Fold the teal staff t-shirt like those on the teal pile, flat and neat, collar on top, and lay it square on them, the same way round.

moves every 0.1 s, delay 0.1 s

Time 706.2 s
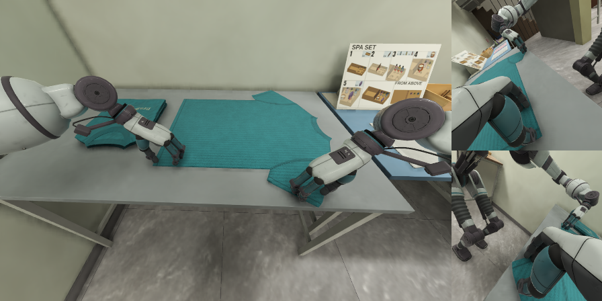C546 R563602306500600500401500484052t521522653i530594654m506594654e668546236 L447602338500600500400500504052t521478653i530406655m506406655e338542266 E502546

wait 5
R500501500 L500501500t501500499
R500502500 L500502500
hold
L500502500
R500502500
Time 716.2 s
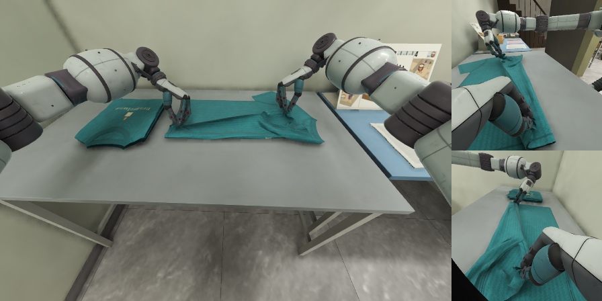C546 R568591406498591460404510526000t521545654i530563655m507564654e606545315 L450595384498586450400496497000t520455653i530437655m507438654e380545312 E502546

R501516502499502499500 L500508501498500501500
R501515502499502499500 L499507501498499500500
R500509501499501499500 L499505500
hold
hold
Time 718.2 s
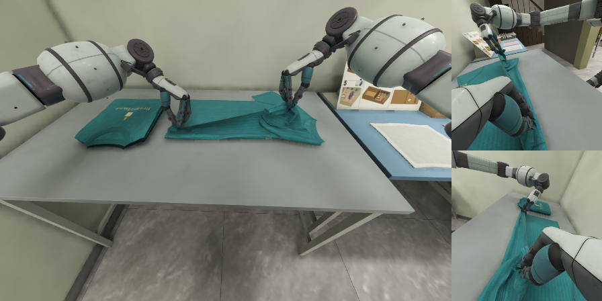C546 R563570387499596472401504516000t521545654i530563655m507563654e628540300 L453589374498594465400498500000t520455653i530437655m507438654e367541303 E502546

R497475460505495502500e528496475 L500492480509501499500
R497478458505495502500e528496473 L500493478509501499500
R498484455505495502500e528500471 L499496477509500499500
R498489454506494501500e528500469 L499499478509500500500
R498496454506494501500e527501468 L499502479509501499500
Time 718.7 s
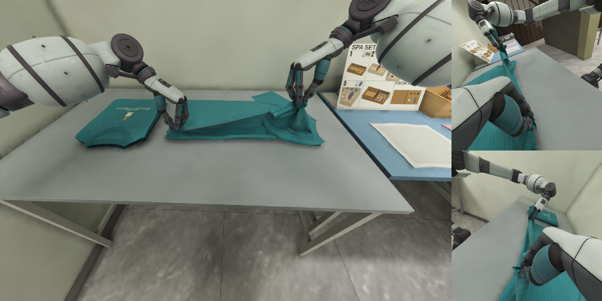C546 R562561366500598483400501507000t521545654i530563655m507563654e643539286 L453586364498598481400498501000t520455653i530437655m507438654e356539292 E502546

R498503455505495501500 L499505480508501499500
R499510458505495501500 L499507482507501499500e485499481
R499515461505495501500 L499508483506501499500
R499519464504495501500 L500509485505501500500
R499521467503496501500 L500510486504501500500
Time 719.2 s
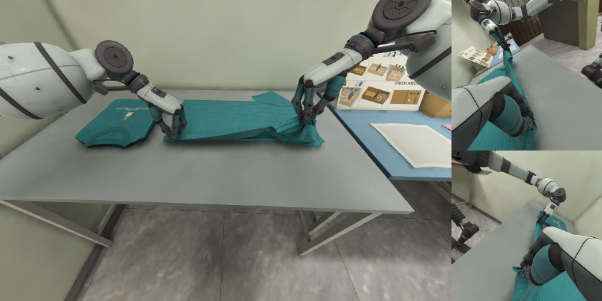C546 R561566346500600493400500499000t521545654i530563655m507563654e654542270 L452590356499600494400499502000t520455653i530437655m507438654e348540283 E502546

R500521471503496501500 L499509488503501500500
R500521474502497501500 L499509489502500499500
R500520477502497500500 L499508490502500499500
R500519480502498500500 L500506491
R500517483501498500500e507501485 L500505492501501500500
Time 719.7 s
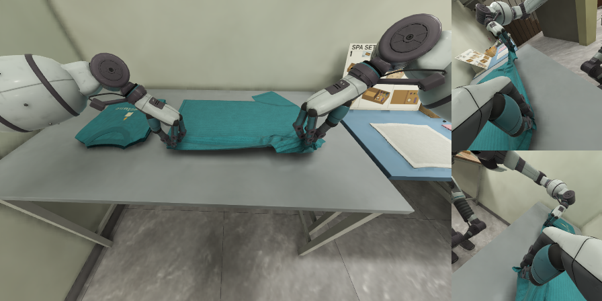C546 R561577333500600498400500493000t521545654i530563655m507563654e660546259 L452594350500600499400500503000t520455653i530437655m507438654e345542278 E502546

R500516485501498500500e506500487 L500505493
R500514487 L499505494
R500514488500499500500 L499504495
R500512490500498501500 L500503495501501500500
R500512491 L500503495
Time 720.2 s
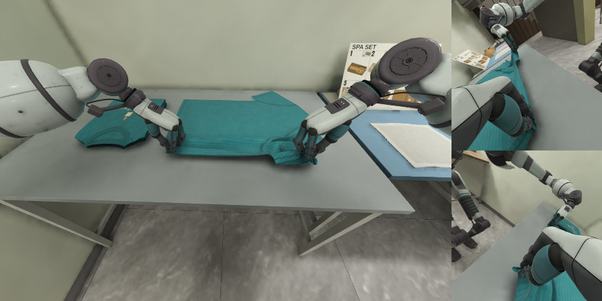C546 R561583327500600499400500491000t521545654i530563655m507563654e662546254 L452596347500600499400500504000t520455653i530437655m507438654e344542276 E502546

R500510491501499500500 L500503496
R500509491 L500503497
R500506495 L500502498
hold
hold
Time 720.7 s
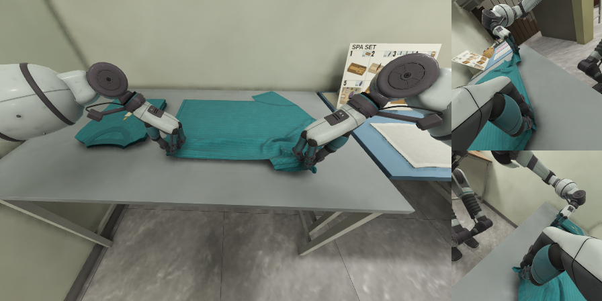C546 R561588323500600500401500489000t521545654i530563655m507563654e663547250 L452597346499600500400499505000t520455653i530437655m507438654e343543275 E502546

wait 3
R500499499 L500499499
L500499498
R500499499 L500499499
hold
hold
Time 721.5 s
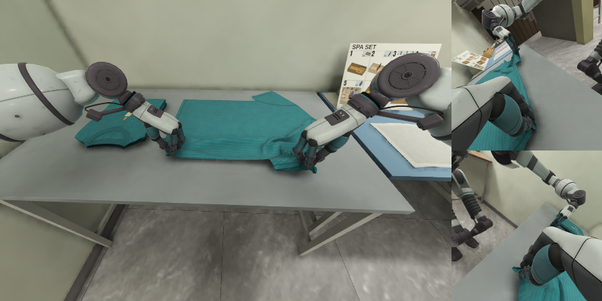C546 R561587323500600500401500489000t521545654i530563655m507563654e663547250 L452597345499600500400499505000t520455653i530437655m507438654e343543274 E502546

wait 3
R501501496 L500500498
R501503493 L500501496e498496497
R501505489 L500501494
R502507487 L499501492
R502509483 L499502491
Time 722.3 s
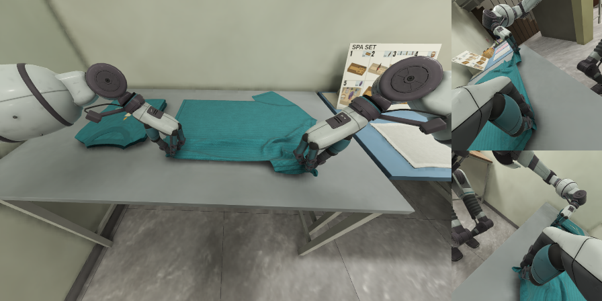C546 R562589320500600500401500489000t521545654i530563655m507563654e665547246 L452597343499600500400499505000t520455653i530437655m507438654e342542273 E502546

R503510481 L499502490
R503511479 L499503489
R503512478500501500500 L499504488
R503512479 L499504489
R503512482 L499504489
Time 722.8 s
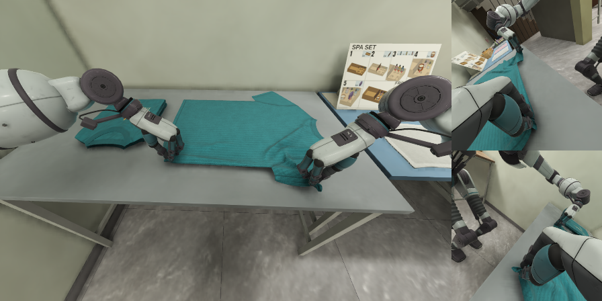C546 R563595310500600500400500490000t521545654i530563655m507563654e668546236 L451599338499600500400499505000t520455653i530437655m507438654e340543269 E502546

R503511485499501500500 L499504491
R502510487 L499504493
R502508490 L499503494
R502507492 L499502495
R501505495 L499502497
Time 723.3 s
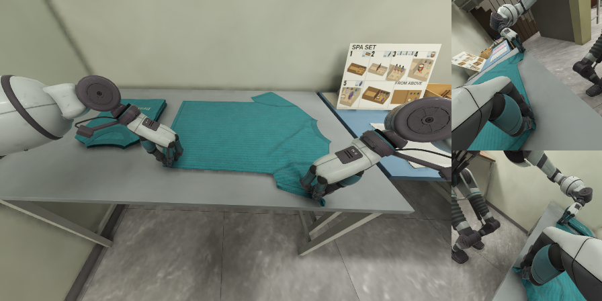C546 R564599303500600500400500491000t521545654i530563655m507563654e669545231 L451601334499600500400499505000t520455653i530437655m507438654e339543267 E502546

R501504496 L499502498
hold
hold
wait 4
R500501500 L500501500
R500502500
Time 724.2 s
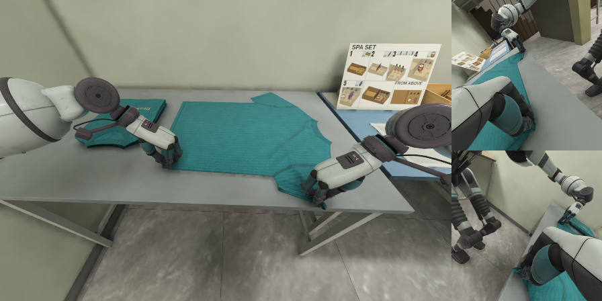C546 R565601302500600500400500491000t521545654i530563655m507563654e669545229 L451601333499600500400499505000t520455653i530437655m507438654e338543266 E502546

R500502500 L500502500
hold
R500501500
R500502500
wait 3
Rt504532486i499479490m500493496 L499502500t505469488i498521491m500507496
Rt502511495i500503500m499508500 L498502500t503490496i500498499m499491500
